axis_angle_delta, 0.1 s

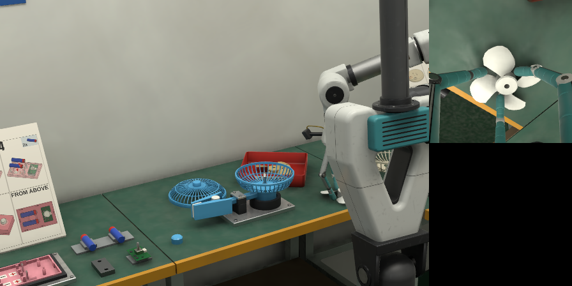R 453 -178 817, -2 -10 -100, 27 -96 9, 52, tips 0 -32 200, 28 16 200, -28 16 200. Camera -1064 831 1624, 87 -36 -34, -40 -92 -4

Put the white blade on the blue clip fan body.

position: 0.0 0.0 0.0; rotation: 0.29 -0.96 -0.05 0.2; gripper: 5.2; index: 0.0 0.0 0.0; middle: 0.0 0.0 0.0
